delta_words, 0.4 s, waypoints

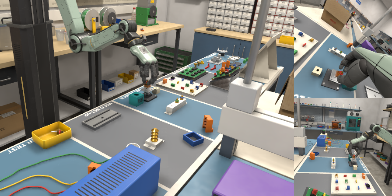R 30 442 1172, 3 100 -5, 69 -6 -72, 21, tips 19 36 149, 31 76 150, 8 76 150, -13 49 80. Camera 1412, 3 41 91, 100 -6 0

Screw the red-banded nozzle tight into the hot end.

R down 1 near 1 ccw 32 tipright 1 open 1t500500500i500500500m500499500r500500500
